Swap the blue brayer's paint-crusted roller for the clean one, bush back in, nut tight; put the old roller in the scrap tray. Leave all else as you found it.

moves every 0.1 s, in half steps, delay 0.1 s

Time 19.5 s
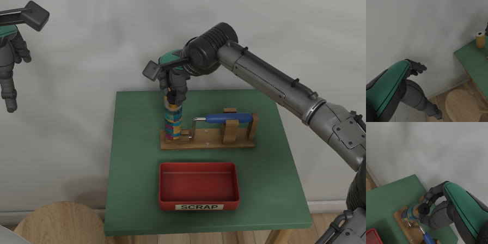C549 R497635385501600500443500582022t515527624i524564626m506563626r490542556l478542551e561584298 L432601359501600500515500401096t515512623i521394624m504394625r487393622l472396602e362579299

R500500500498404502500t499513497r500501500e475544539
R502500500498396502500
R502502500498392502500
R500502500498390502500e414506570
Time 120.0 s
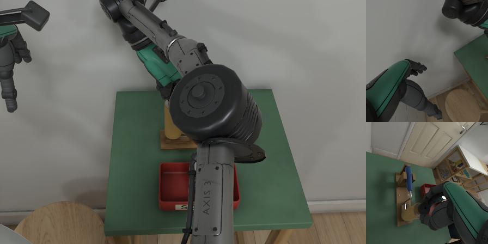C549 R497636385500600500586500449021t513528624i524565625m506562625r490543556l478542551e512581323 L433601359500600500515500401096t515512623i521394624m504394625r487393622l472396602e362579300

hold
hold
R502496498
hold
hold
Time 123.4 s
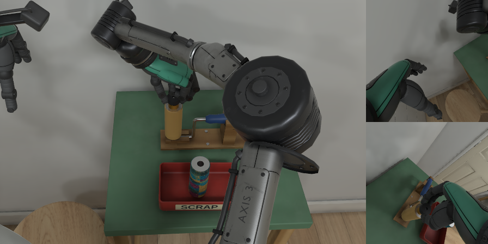C549 R497636384500600500599500512019t511529624i525562625m507565625r491540559l479540553e526572317 L432601359500600500515500401096t515512623i521394624m504394625r487393622l472396602e362579300

R500498496498540500500
R500498496498540500500t513533486r500501499
R498498494500538500500
R500498494500538500500t515533486m498483492r500501499l500501499
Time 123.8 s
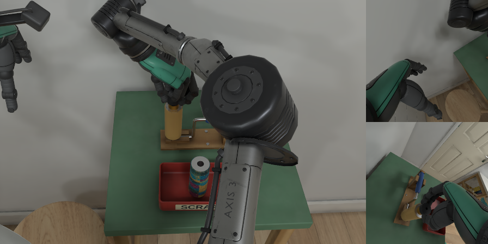C549 R497636384500600500599500484019t509530623i525562625m508565625r490541557l479541551e520574320 L433601359500600500515500401096t515512623i521394624m504394625r487393622l472396602e362579299

R500498494500538500500
R498498496500524500500t516533486i495484494r499501499
R498498496
R500498496498502502500t517533486i495483494
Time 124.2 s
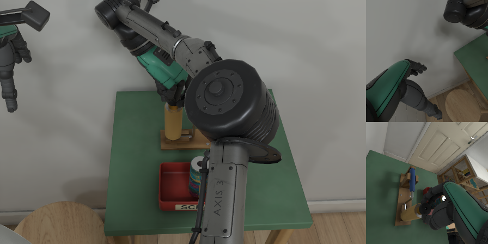C549 R497636384501600500592500461019t509530623i525562625m507565625r490542556l478542551e516577322 L433601359500600500515500401096t515512623i521394624m504394625r487393622l472396602e362579299

hold
Rt518533485i497482493r500501500
Rt514526491i497486495m499487495
R500498498500496500500t505509498i499495499m499496499r500500499
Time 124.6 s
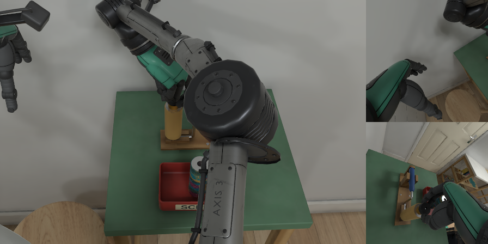C549 R497636384500600500592500461019t511529624i525563626m507564625r490543556l478542551e516578322 L433601359500600500515500401096t515512623i521394624m504394625r487393622l472396602e362579299

R500498500500488500500t499500500i499500500m500501500r500499500
R500498504500470500500t499499500i499501500m500502500e512484492
R500498508500452500500t500499500i499502500m500502500
R500498506500442500500t500498500i500502500m500502500
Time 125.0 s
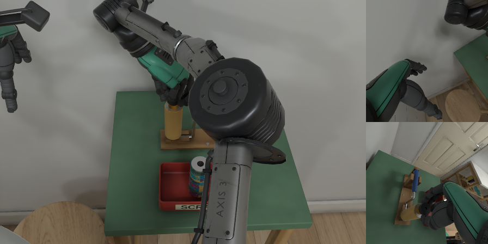C549 R497636385500600500597500476024t510527624i524565626m507566625r490542556l478542550e518576321 L433601359501600500515500401096t515512623i521394624m504394625r487393622l472396602e362579299

R500498502502446500500t501494500i500505500m500505500r500500501l500499501
R500500498502466500500t503491500i500510499m500509500r500499502l500499503
Rt504493500i499508499m500506500r500499506l501497504
R500500500t503497500i500504499r500499504l501498505
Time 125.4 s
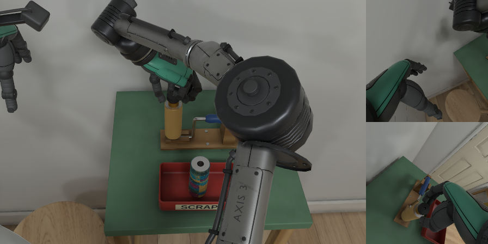C549 R497636385500600500600500508038t512520624i524573625m507573625r490541558l478541552e525573318 L433600358500600500515500401096t515512623i521394624m504394625r487393622l472396602e362579300

Rt502500500
Ri500499500r500500502
Rl500500502
R500498500500504500500t501506500i500496500m500495500r500499505l500500503
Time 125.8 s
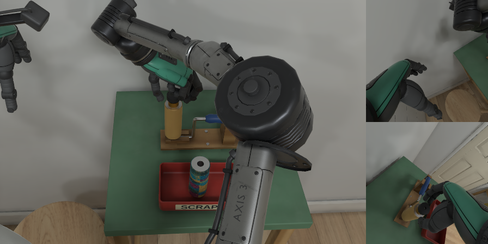C549 R497636385500600500600500508041t514519624i524575625m507574625r490541562l479539557e525573318 L433601359500600500515500401096t515512623i521394624m504394625r487393622l472396602e362579300

R500498504500510500500t501511500i500491500m500489500
R498500506500510500500t500511500i500489500m500488500
R498500502500506500500t500510500i500489500m500490500
Rt500503499i499500500m499498499r500501500
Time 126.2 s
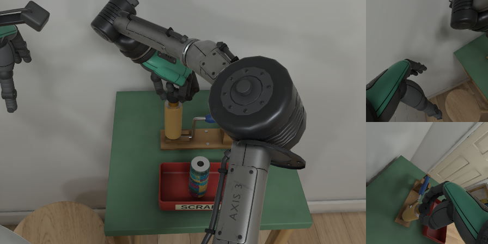C549 R497636386500600500600500502024t515527625i524566625m507565626r490540566l478539559e523573319 L432601359500600500515500401096t515512623i521394624m504394625r487393622l472396602e362579300

Rt501514495i499496498m499494496r500501498l501500498
Rt503526490i498491496m499489494r500500497
Rt504530487i498486495m499486493r500500497l501501497
R502498498500504500500i498486495r500500497e496496500
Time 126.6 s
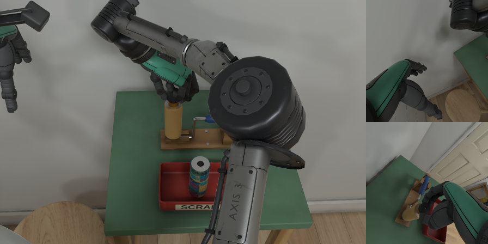C549 R497636386500600500600500502021t515529624i524566625m506564624r490540564l479539558e523574319 L433601359500600500515500401096t515512623i521394624m504394625r487393622l472396602e362579300

R502498492500512500500t503530488i498484495m500485494r500500497l501500498e494496500
R502498488500522500500r500500497l500500498e490502504
R500498492500530500500r500500497l500500498e482506506
R500498496500534500500
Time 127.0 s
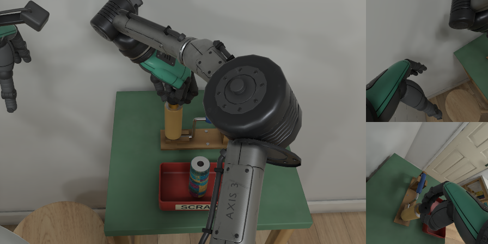C549 R497636384500600500600500490020t513529623i524565625m507564625r490540561l479540555e522573319 L432601359500600500515500401096t515512623i521394624m504394625r487393622l472396602e362579299

R498498496500536500500t507531487r500501497l500501498
R498498494500538500500
R498498494498538502500t511530488m498483493r500501498l500501498
R498498494498530502500
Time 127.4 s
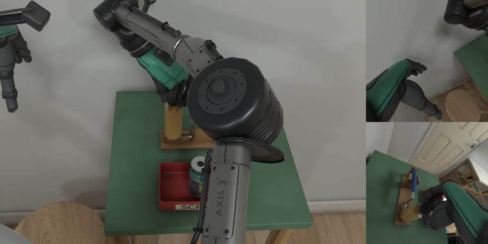C549 R497636384500600500593500464019t508530623i525563624m507565625r490541558l479541552e517576321 L433601359500600500515500401096t515512623i521394624m504394625r487393622l472396602e362579300

Rt514530488m498483492r500501499l500501499
R498498494500504500500
Rt516530487r499501499
hold
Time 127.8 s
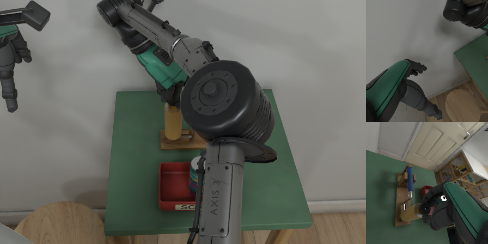C549 R497636384500600500589500455018t508531623i525563624m506564625r490542557l478542551e515578322 L433601359500600500515500401096t515512623i521394624m504394625r487393622l472396602e362579300

R498496496t509516496i498493498m500491497
Rt499500500i500499500m500499500r501500500
Rt499499500i500501500m500501500
Rt500499500i500501500m500502500
Rt500499500i500502500m500502500
Rt500498500i500502500m500503500
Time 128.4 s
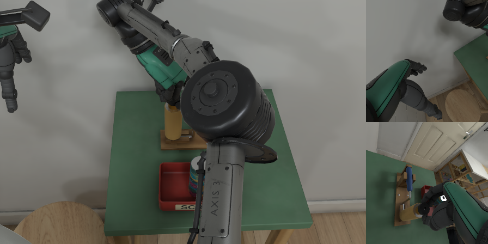C549 R497636383500600500589500455022t508528623i526566625m506566625r491542556l478542551e515578322 L433601359500600500515500401096t515512623i521394624m504394625r487393622l472396602e362579299

Rt503491500i499509500m500508500r499500503l501498502
Rt505486501i498517500m500513500r499499504l500499503
Rt505484501i498518500m500515500r500497504l500498506
Rt504489501i499509500r500499505
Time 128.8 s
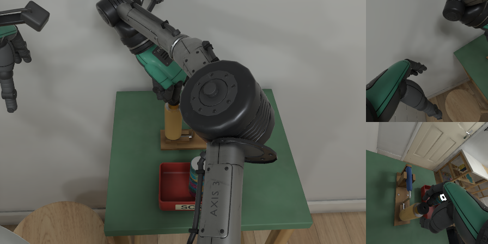C549 R497636383500600500589500455045t511518624i524579625m507577625r490541560l478540554e515578322 L433601359500600500515500401096t515512623i521394624m504394625r487393622l472396602e362579299

Rr500500504l500500502
Rt502498500r500501503l501500502
Rr500500502
Rr500500502l500500502
R500496500l500500501
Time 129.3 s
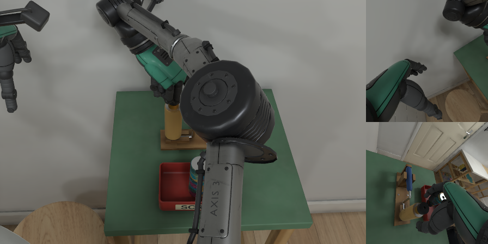C549 R497636383500600500589500455059t515510624i524584625m507584625r490540565l479539558e515578322 L433601359500600500515500401096t515512623i521394624m504394625r487393622l472396602e362579299

R500492500
R496478498500496500500
R492460494500490500500
R482442488500476500500
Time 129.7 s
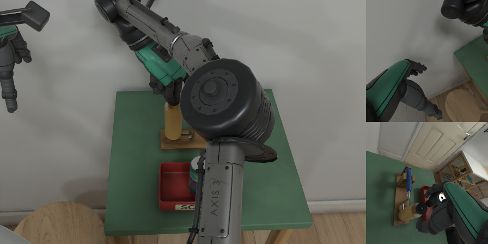C549 R496633383500600500590500457059t515510624i524584625m507584625r490541566l479539559e515577322 L433601359500600500515500401096t515512623i521394624m504394625r487393622l472396602e362579300

R471428481500460500500e507448478
R465424475500452500500e511442472
R463428475500450500500
R469442479500456500500
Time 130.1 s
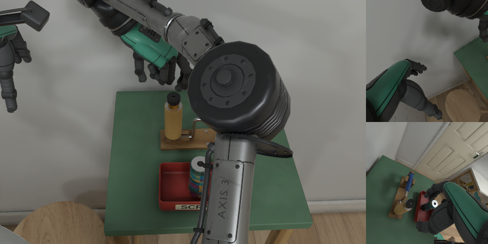C549 R490618379500600500599500485059t515510624i524584625m506584625r490541566l479539559e517567317 L432600359501600500515500401096t515512623i521394624m504394625r487393622l472396602e362579300

R478462487500470500500
R488478494500484500500
hold
R500498498500498500500
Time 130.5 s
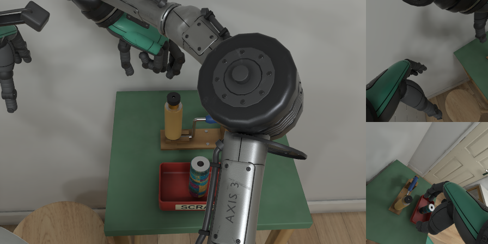C549 R486610377500600500600500505059t515510624i524584625m506584625r490541566l479539559e519562314 L433601359500600500515500401096t515512623i521394624m504394625r487393622l472396602e362579299

hold
hold
hold
hold
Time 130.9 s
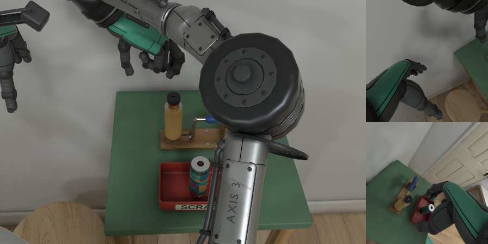C549 R486610376500600500600500505059t515510624i524584625m506584625r490541566l479539559e519562314 L433601359500600500515500401096t515512623i521394624m504394625r487393622l472396602e362579299

hold
hold
hold
hold
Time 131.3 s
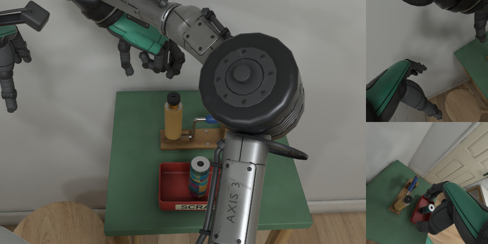C549 R486610377500600500600500505059t515510624i524584625m506584625r490541566l479539559e519562314 L433601359500600500515500401096t515512623i521394624m504394625r487393622l472396602e362579299

hold
hold
hold
hold
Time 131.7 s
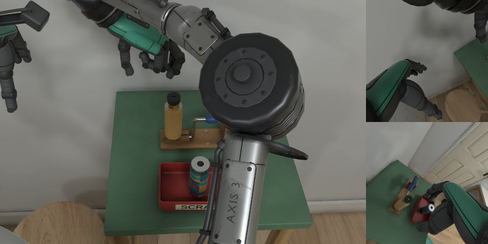C549 R486610377500600500600500505059t515510624i524584625m506584625r490541566l479539559e519562314 L433601359500600500515500401096t515512623i521394624m504394625r487393622l472396602e362579299

done
